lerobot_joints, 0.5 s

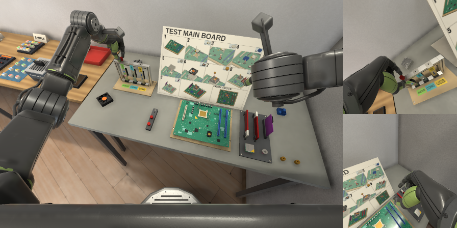R joints 123 48 -117 142 -118 106 -6, 420 -246 273, 56 9 -82, 23 -97 5, 19, tips 15 23 125, 15 70 125, 6 44 74, -10 40 66, -21 39 60. L joints 64 21 -33 55 41 -71 -1, 697 233 155, 0 1 -100, -97 24 0, 9, tips 16 -30 123, 16 -64 125, 7 -45 66, -10 -42 59, -22 -41 54. Torso joints 450. Base. Head 0 56. Camera 95 0 587, 56 0 -83, 0 -100 0
{"right_j1.pos": 122.6, "right_j2.pos": 48.4, "right_j3.pos": -116.5, "right_j4.pos": 141.5, "right_j5.pos": -117.5, "right_j6.pos": 105.8, "right_j7.pos": -5.9, "right_grip.pos": 19, "right_thumb_x.pos": 14.6, "right_thumb_y.pos": 23.3, "right_thumb_z.pos": 124.7, "right_index_x.pos": 15.4, "right_index_y.pos": 70.3, "right_index_z.pos": 125.3, "right_middle_x.pos": 5.9, "right_middle_y.pos": 43.5, "right_middle_z.pos": 74.2, "right_ring_x.pos": -9.6, "right_ring_y.pos": 39.9, "right_ring_z.pos": 66.0, "right_little_x.pos": -21.5, "right_little_y.pos": 38.8, "right_little_z.pos": 59.7, "left_j1.pos": 64.2, "left_j2.pos": 21.0, "left_j3.pos": -33.2, "left_j4.pos": 55.2, "left_j5.pos": 41.2, "left_j6.pos": -71.2, "left_j7.pos": -0.7, "left_grip.pos": 9, "left_thumb_x.pos": 15.7, "left_thumb_y.pos": -30.4, "left_thumb_z.pos": 123.4, "left_index_x.pos": 16.3, "left_index_y.pos": -63.7, "left_index_z.pos": 125.3, "left_middle_x.pos": 6.6, "left_middle_y.pos": -44.9, "left_middle_z.pos": 65.6, "left_ring_x.pos": -9.9, "left_ring_y.pos": -41.9, "left_ring_z.pos": 58.8, "left_little_x.pos": -21.6, "left_little_y.pos": -40.9, "left_little_z.pos": 53.6, "t1.pos": 450.3, "forward.pos": 0.0, "left.pos": 0.0, "turn_left.pos": 0.0, "pan.pos": 0.0, "tilt.pos": 56.1}

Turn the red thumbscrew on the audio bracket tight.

{"right_j1.pos": 122.5, "right_j2.pos": 48.3, "right_j3.pos": -116.5, "right_j4.pos": 141.5, "right_j5.pos": -117.6, "right_j6.pos": 105.8, "right_j7.pos": -5.9, "right_grip.pos": 19, "right_thumb_x.pos": 15.0, "right_thumb_y.pos": 22.9, "right_thumb_z.pos": 124.8, "right_index_x.pos": 14.4, "right_index_y.pos": 69.8, "right_index_z.pos": 125.3, "right_middle_x.pos": 5.7, "right_middle_y.pos": 43.8, "right_middle_z.pos": 73.4, "right_ring_x.pos": -9.7, "right_ring_y.pos": 39.8, "right_ring_z.pos": 66.0, "right_little_x.pos": -21.0, "right_little_y.pos": 38.9, "right_little_z.pos": 59.2, "left_j1.pos": 64.2, "left_j2.pos": 21.0, "left_j3.pos": -33.2, "left_j4.pos": 55.1, "left_j5.pos": 41.2, "left_j6.pos": -71.2, "left_j7.pos": -0.8, "left_grip.pos": 0, "left_thumb_x.pos": 15.8, "left_thumb_y.pos": -47.3, "left_thumb_z.pos": 119.6, "left_index_x.pos": 18.1, "left_index_y.pos": -46.4, "left_index_z.pos": 121.2, "left_middle_x.pos": 6.6, "left_middle_y.pos": -44.6, "left_middle_z.pos": 68.3, "left_ring_x.pos": -9.8, "left_ring_y.pos": -42.0, "left_ring_z.pos": 60.6, "left_little_x.pos": -21.6, "left_little_y.pos": -40.7, "left_little_z.pos": 55.2, "t1.pos": 450.3, "forward.pos": 0.0, "left.pos": 0.0, "turn_left.pos": 0.0, "pan.pos": 0.0, "tilt.pos": 56.1}
